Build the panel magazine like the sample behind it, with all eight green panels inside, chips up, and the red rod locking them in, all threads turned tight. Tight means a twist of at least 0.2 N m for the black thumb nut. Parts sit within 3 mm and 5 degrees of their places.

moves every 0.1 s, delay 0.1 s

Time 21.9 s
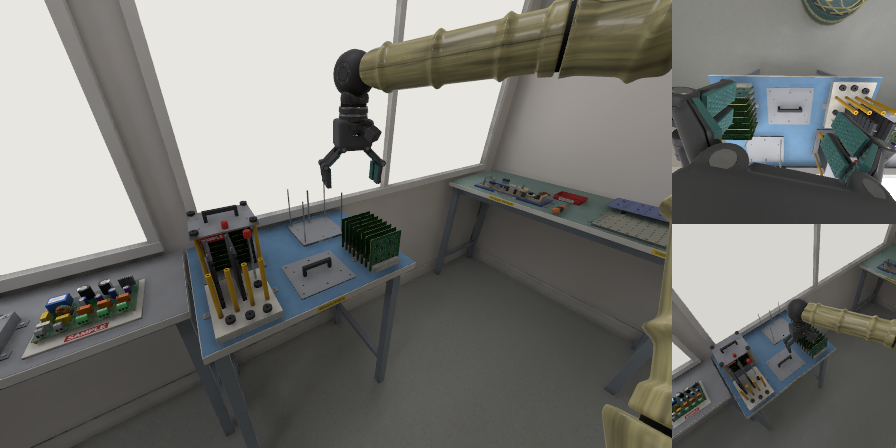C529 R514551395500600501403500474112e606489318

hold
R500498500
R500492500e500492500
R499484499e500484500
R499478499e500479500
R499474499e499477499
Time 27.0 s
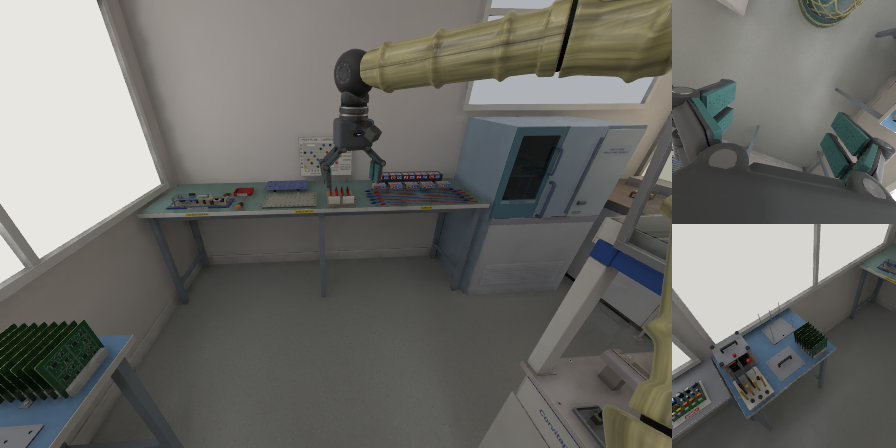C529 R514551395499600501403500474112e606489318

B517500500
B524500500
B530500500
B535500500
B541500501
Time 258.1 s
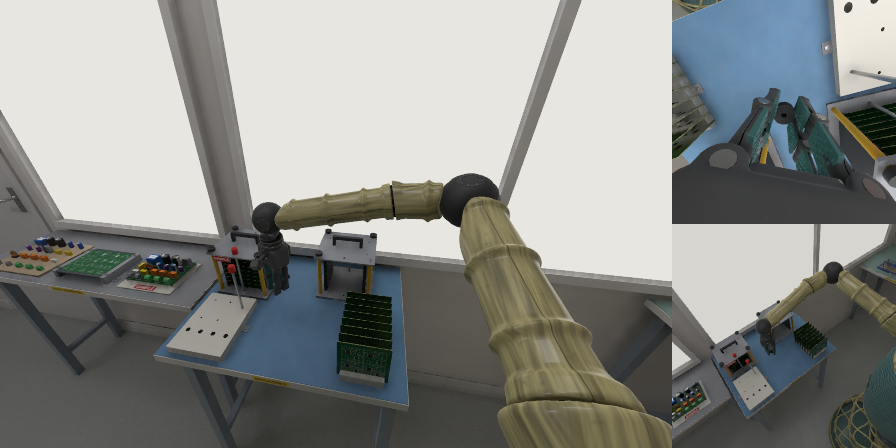C529 R463632396499600500424500565022e578553368

R558480518500471499500
R558481518500471499500
R558482518500472499500
R557481518500472499500
R557481518499471499500
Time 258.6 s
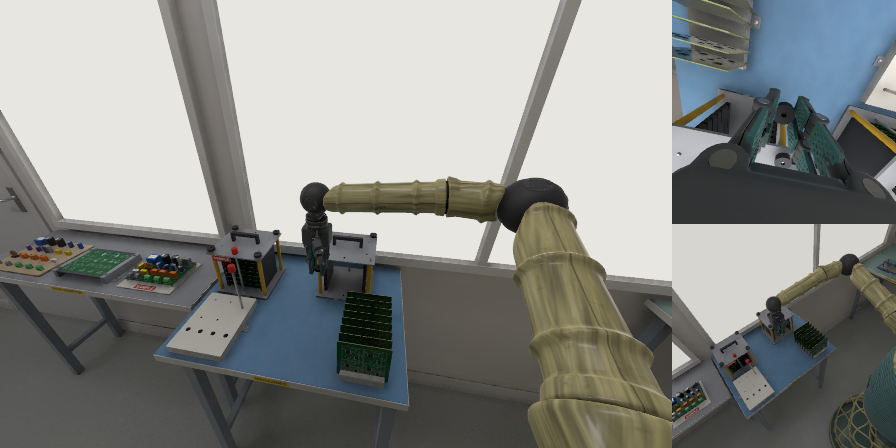C529 R494622406500600501402500518022e604553360

R558481517499471500500e540505481
R557481517500472500500e539507480
R554482517501473499500
R548485515500475499500
R531492510500483499500
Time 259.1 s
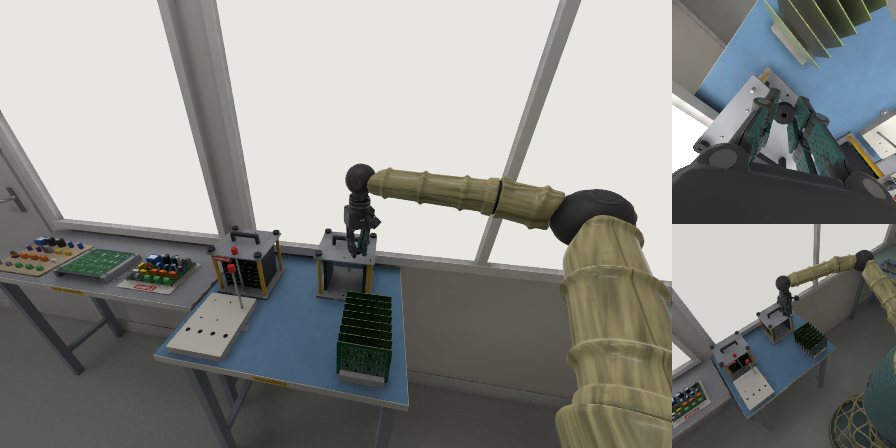C529 R524612415499600500406500466022e625555349

R516500505500492499500
R504503501
R501502500
hold
hold
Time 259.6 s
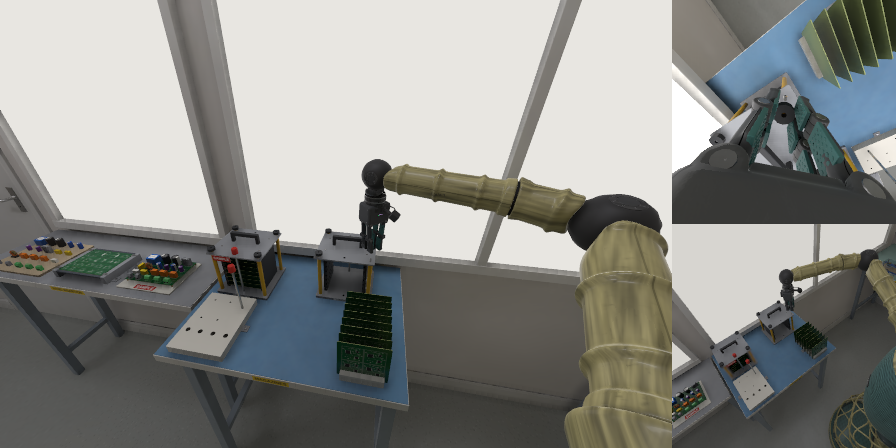C529 R534611418500600500413500451022e630556346

R498499500
hold
hold
hold
hold
hold
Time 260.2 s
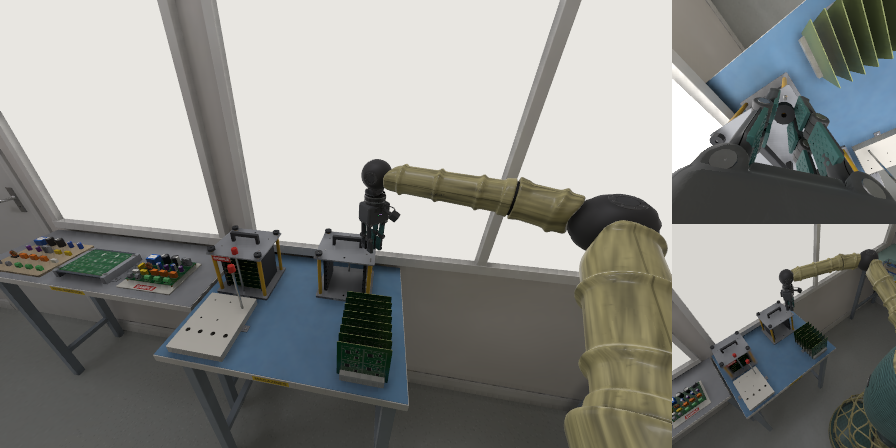C529 R534611418500600500413500451022e630556346

hold
R500507498
R500514497
R500516498
R500513499
R499510499
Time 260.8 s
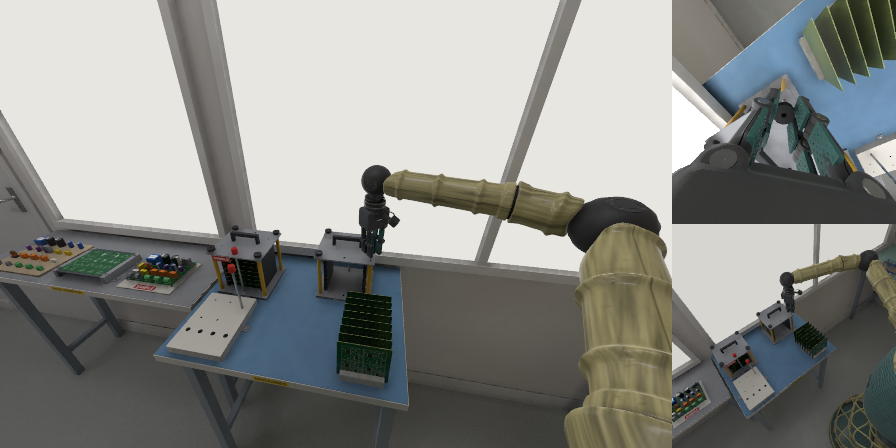C529 R534616417500600500413500451022e630558346

R499508499
R499506499
R500505499
hold
hold
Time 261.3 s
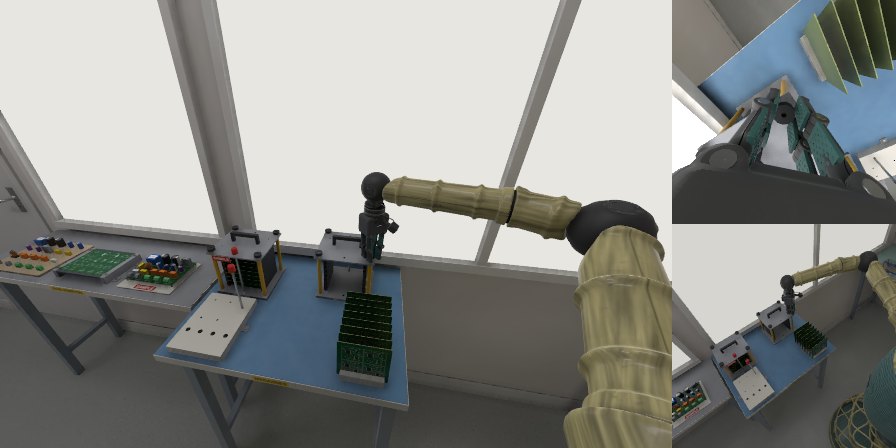C529 R534620417500600500413500451022e631559346

R499500500
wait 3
R499503499
R499505499500503500500
R499506500500521500500
R499506500500541500500e499502501
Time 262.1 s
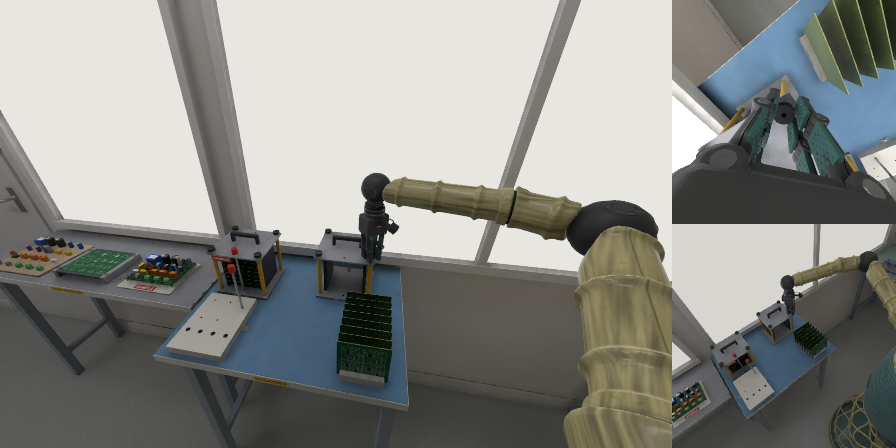C529 R534620417500600500412500453022e631559346

R500505499500551500500e500501500
R500502499500552500500e501499499
R500498499500553500500
R500498499500553500500
R501498499500547500500
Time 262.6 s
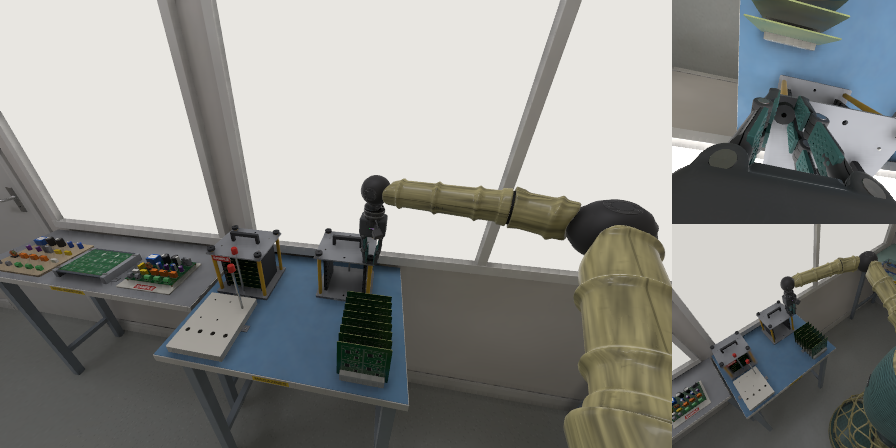C529 R534622417500600500407500537022e631559346

R501498499500529500500
hold
hold
hold
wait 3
R501497498500500500510
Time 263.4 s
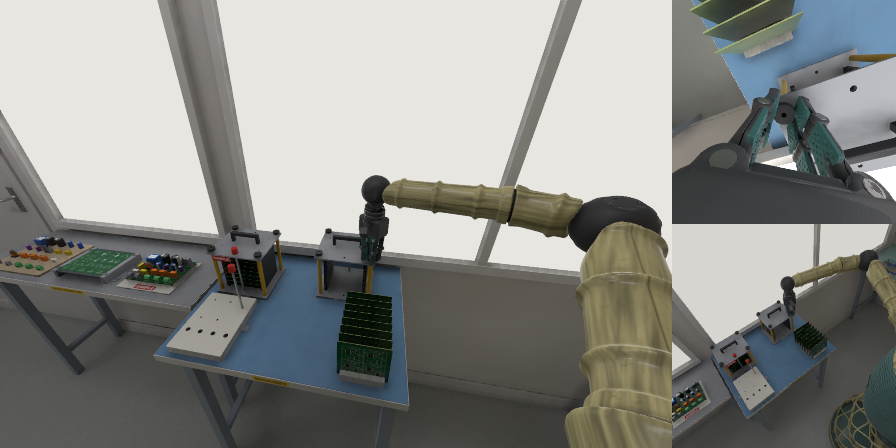C529 R534622417500600500433500574022e631557346

R500497499500499500506
R499497500
R496499500
R490501494500500499500
R485501488
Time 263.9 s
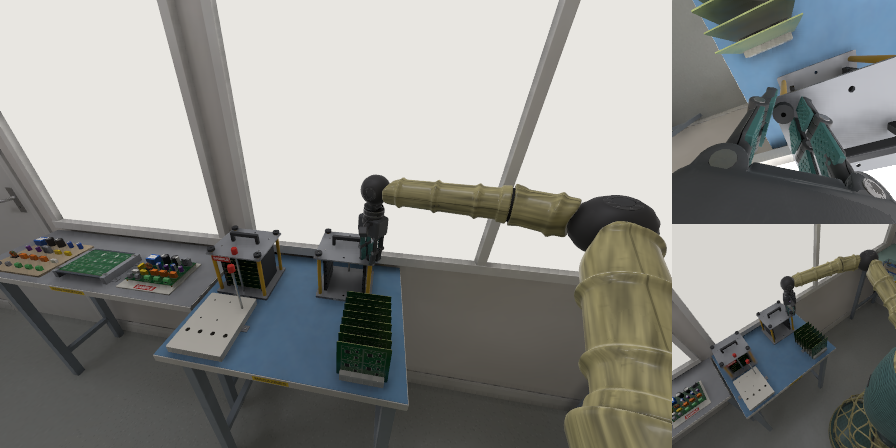C529 R533622417500600500432500574028e630557346

R489499488
R499499494
R510499504
R516500512
R519500516
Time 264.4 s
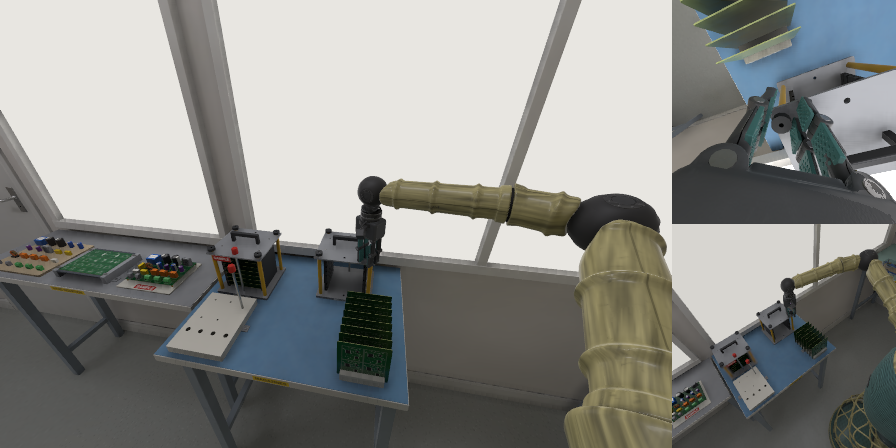C529 R532622415500600500432500574029e630556346

R518500516e505506498
R511500511
R501500505
R490499495
R483499487
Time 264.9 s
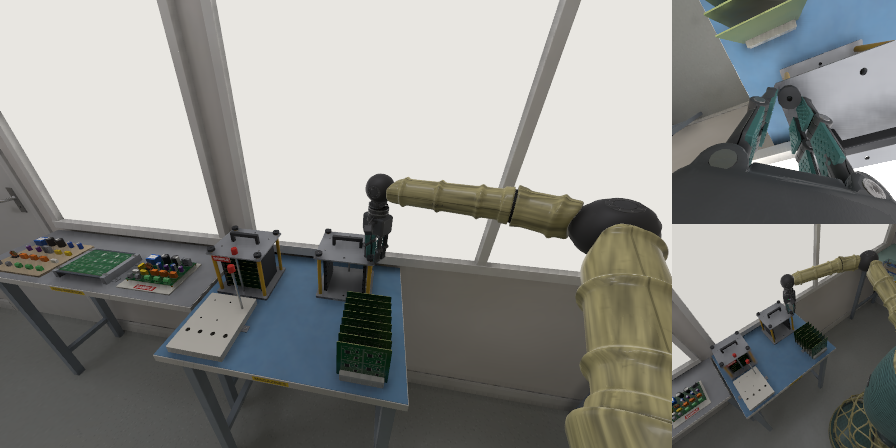C529 R537622421500600500432500574028e631558346

R481499483
R481499484
R489499488
R500500494
R509500503
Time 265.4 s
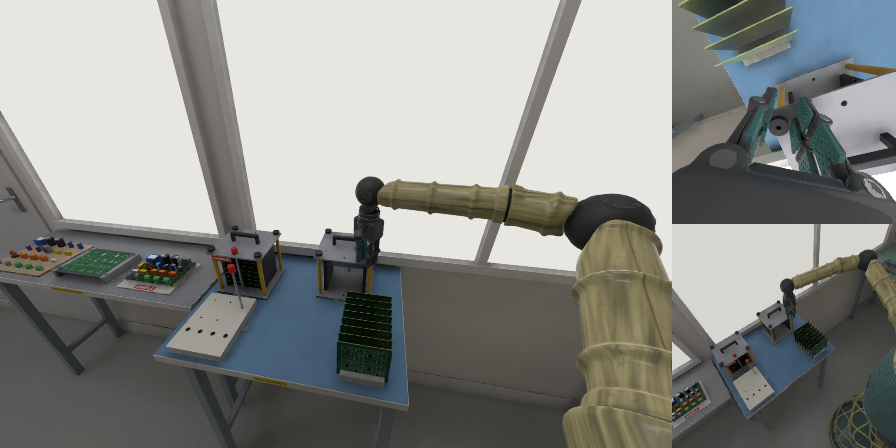C529 R530622414501600500432500574028e629556347

R515500512
R520500516
R520500516
R511500511
R501500506
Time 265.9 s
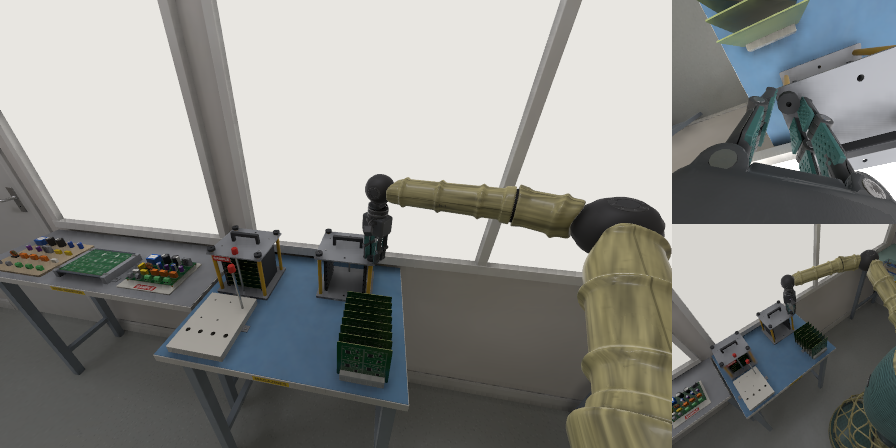C529 R538622420500600500432500574030e631557345

R490500496
R483499487
R480499483
R481499483e496501503
R489499488
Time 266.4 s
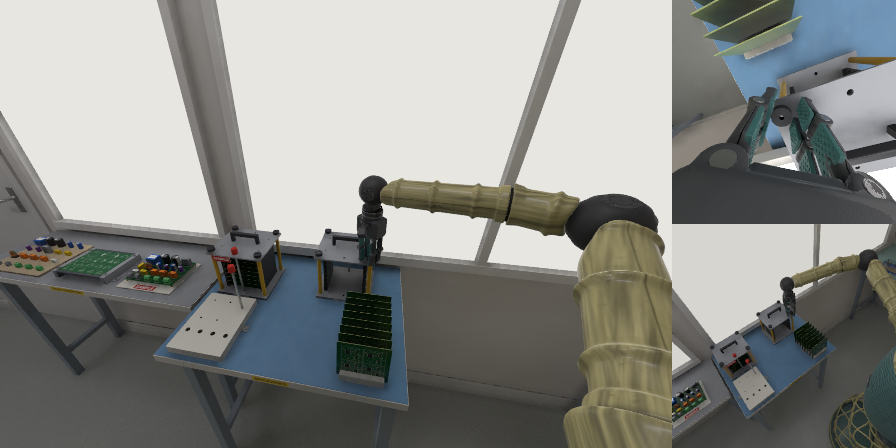C529 R532622416501600500432500574029e629556347

R499500494
R509500505
R513500512
R509500510
R503500504
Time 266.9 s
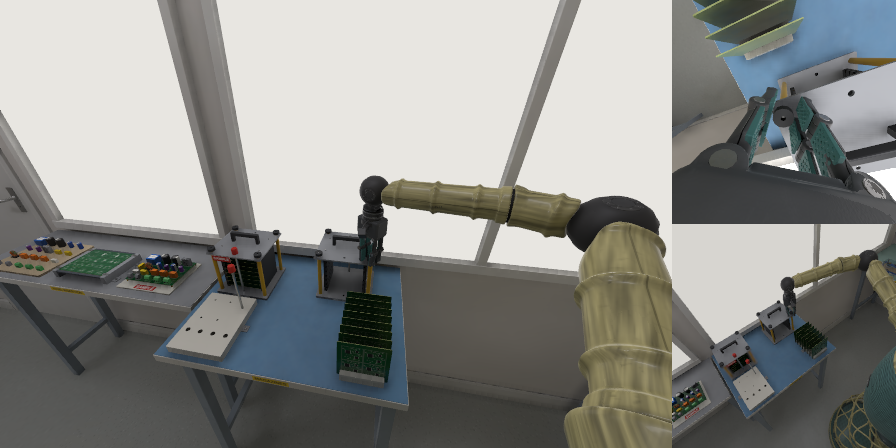C529 R534622417500600500432500574028e630557346

hold
hold
hold
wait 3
R499499501
R497499501
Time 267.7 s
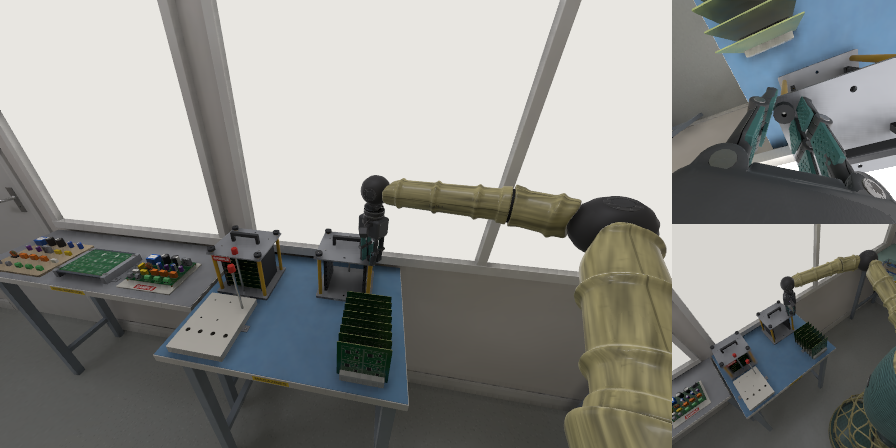C529 R534622417501600500432500574028e630557346

R491499495
R486499488
R489499488
R498499493
R509500503
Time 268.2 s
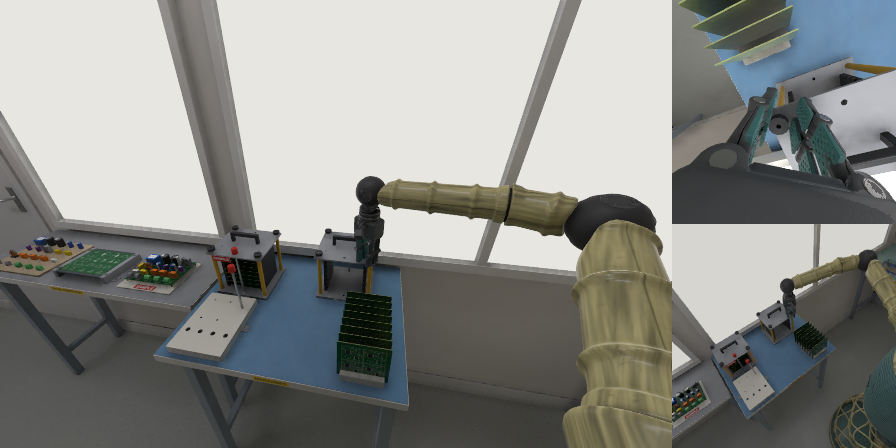C529 R530622414501600500432500574028e629556347

R516501512
R519501516
R519500516
R510499511
R501499505
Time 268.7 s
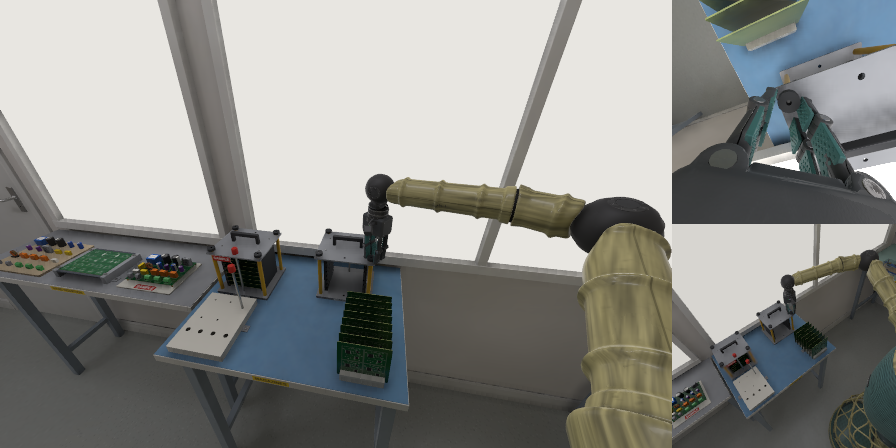C529 R538622420500600500433500574028e631557345

R490500496500500500500
R483500488
R480499483
R480499483
R489499488
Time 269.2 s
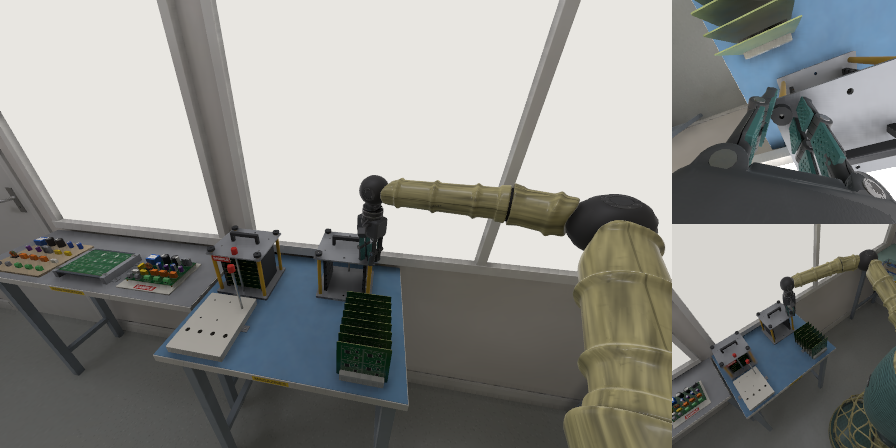C529 R532622416500600500433500574029e629556347

R499499494e503504499
R509500504
R515501512
R519500516
R517499515
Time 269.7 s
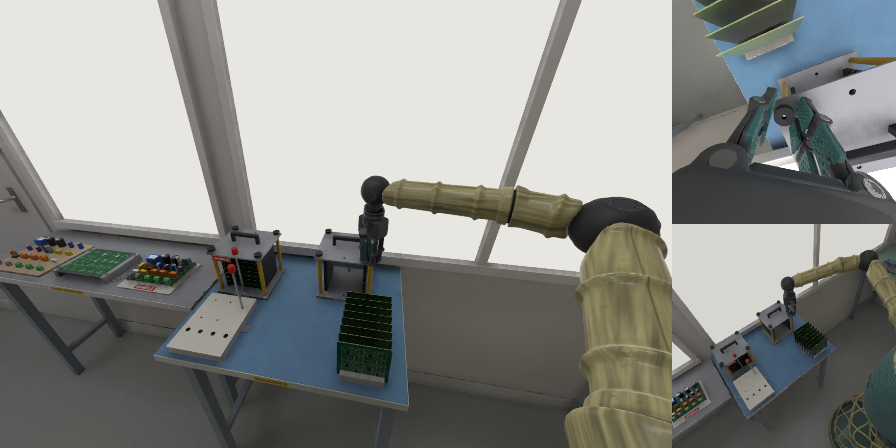C529 R534622417500600500432500574029e631558346

R510499511
R500499505
R491499496
R484499488
R479499483
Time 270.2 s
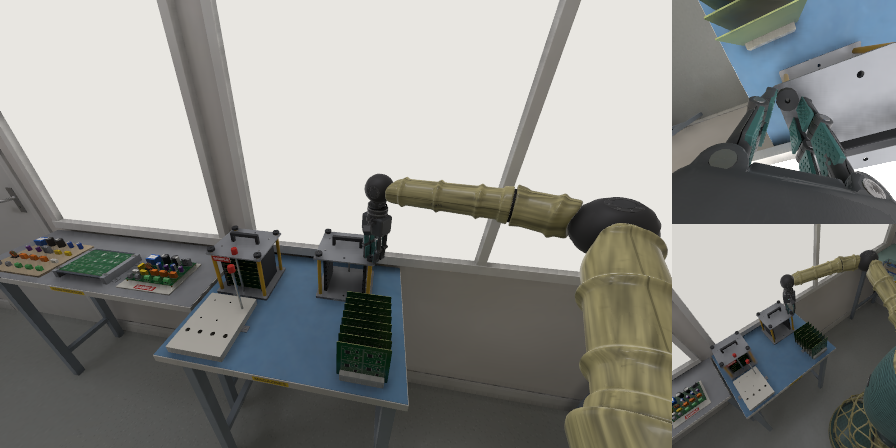C529 R536622419500600500432500574029e630558346

R480499483
R489499488
R498500494
R507500504
R512500512
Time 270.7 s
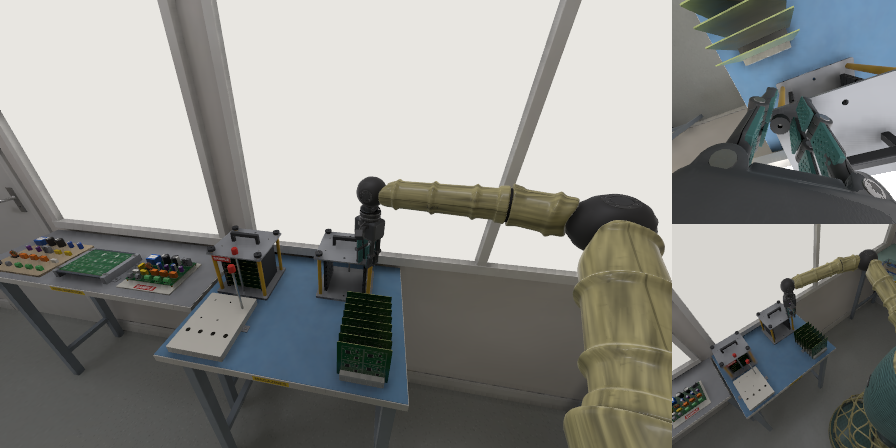C529 R531622414500600500432500574028e630556347

R510500511
R504500504
hold
hold
R500499499
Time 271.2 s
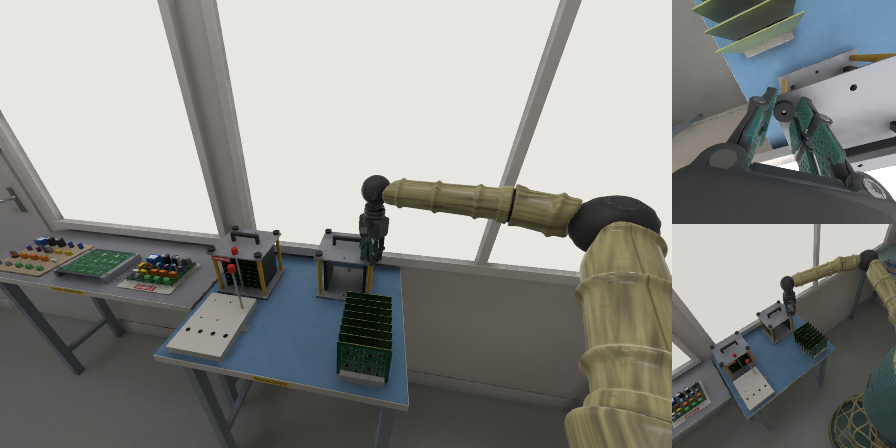C529 R534622417500600500432500574028e630557346

R500500500
hold
hold
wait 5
R498499500
R496499500
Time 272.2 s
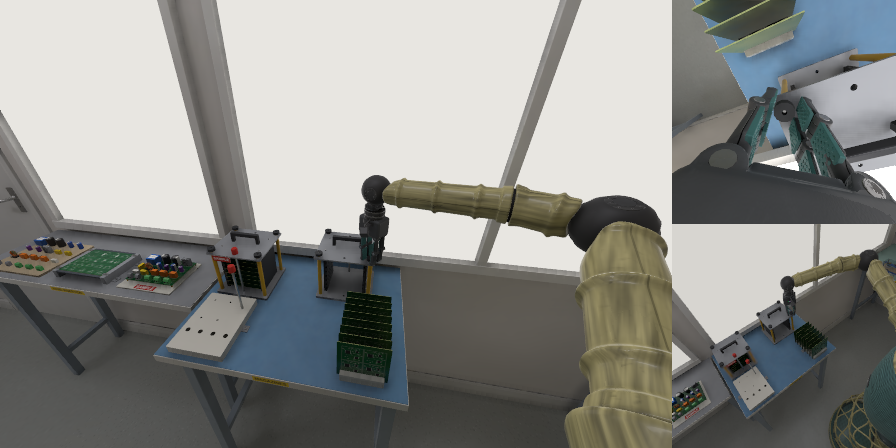C529 R534622417500600500433500574028e630557346

R490500495
R486500488
R489500488
R497499493
R508499503e506505497
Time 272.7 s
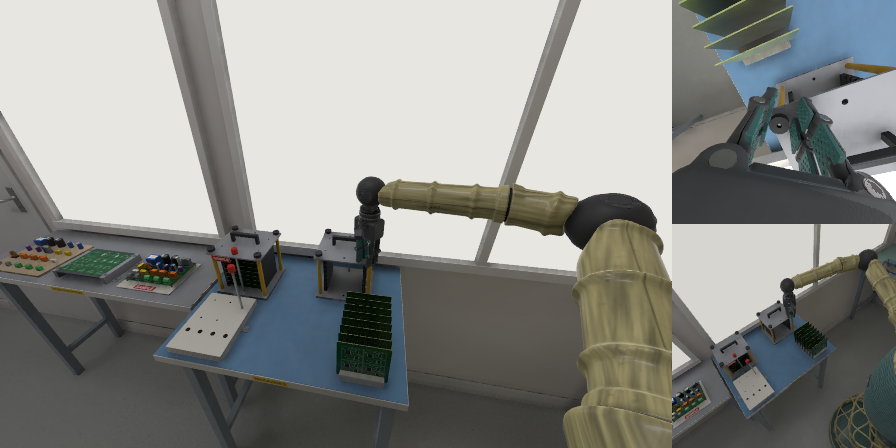C529 R530622414500600500433500574028e629556347

R516500512
R519501516
R517500516
R510500511
R500499505
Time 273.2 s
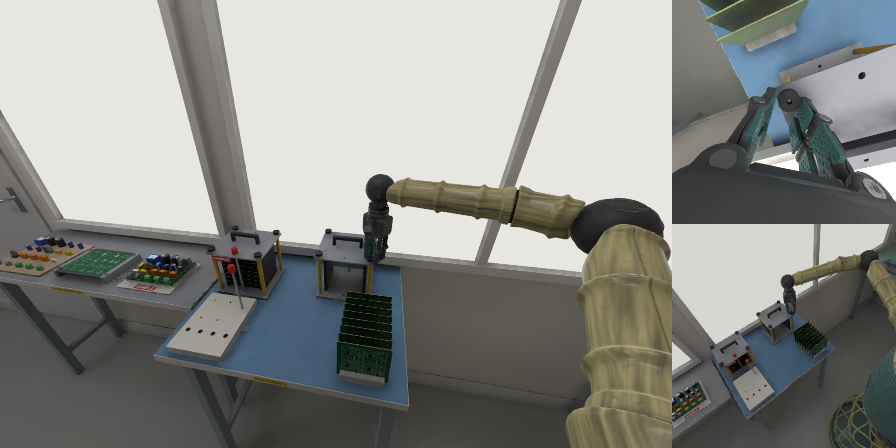C529 R538622420500600500433500574028e631558345

R490499496
R483499487
R479499483
R480499483
R489499488
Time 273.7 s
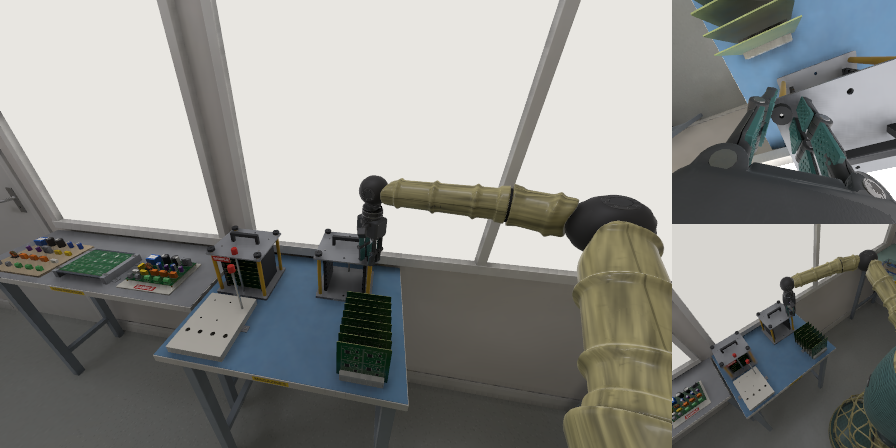C529 R532622416501600500433500574030e629557347

R498499494
R509500503
R516500512
R519500516
R518500516
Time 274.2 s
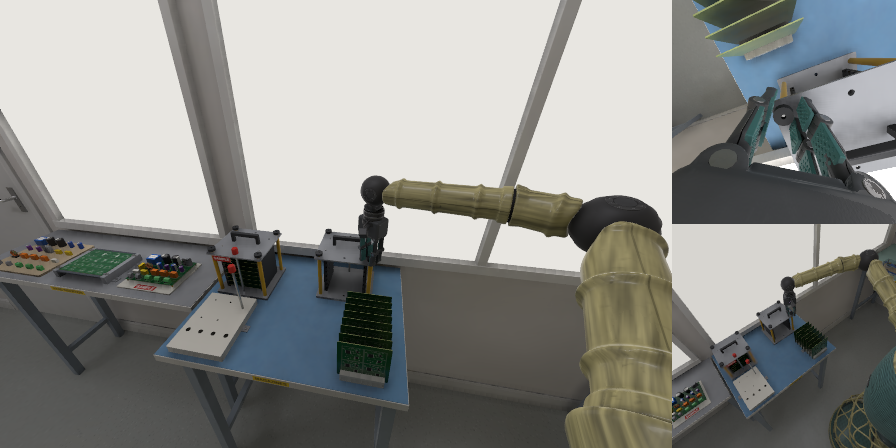C529 R535622417500600500432500574028e631557346

R510500511
R500500505
R490499496
R484499488e496501503
R480499483
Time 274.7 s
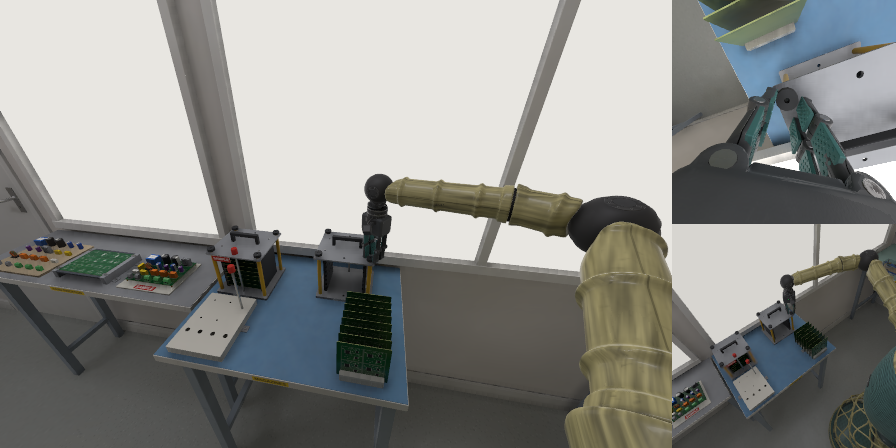C529 R536622419500600500432500574029e630557346

R480499483
R489499488
R498499494
R508499503
R515500511
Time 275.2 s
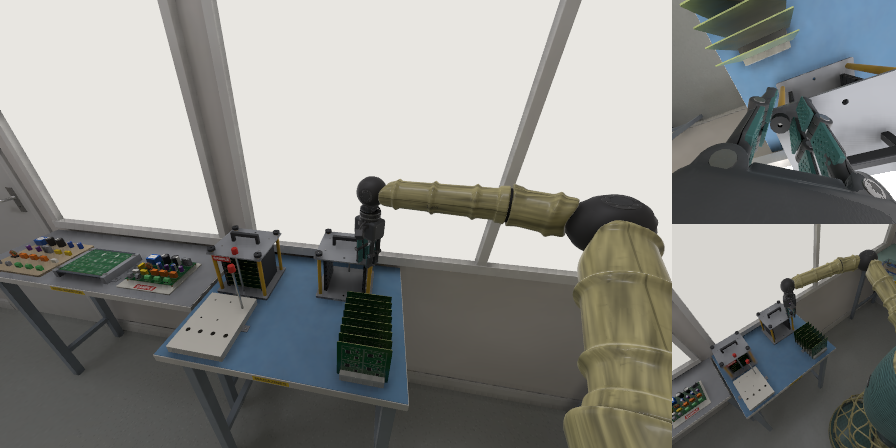C529 R531622414500600500432500574029e630557347

R519500516
R518500516
R511500512
R501500505
R490499495
